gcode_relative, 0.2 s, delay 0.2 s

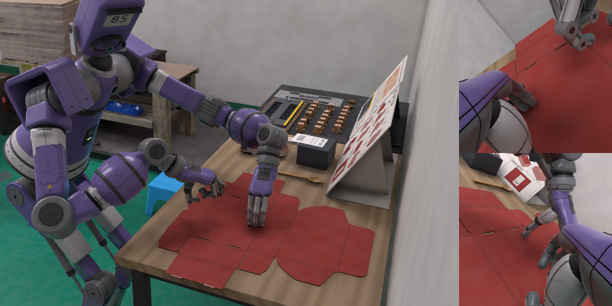R 478 -78 50, 19 10 -98, 86 46 21, 21, tips 17 22 106, 17 72 107, 6 44 74, -10 40 66. L 608 -25 16, 1 -1 -100, -11 99 -2, 89, tips 15 5 124, 21 -98 125, 4 -99 125, -12 -99 122. Base. Camera 940 -1153 764, -31 85 -43, 93 36 4

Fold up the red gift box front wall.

T1 G91 G1 X0.0 Y0.0 Z0.0 A0.0 B0.0 C0.0 S21.0
T2 G91 G1 X0.0 Y0.0 Z0.0 A0.0 B0.0 C0.0 S89.2
T2 M100 (thumb) -0.9 -0.9 0.4
T2 M100 (middle) -0.1 1.1 1.0
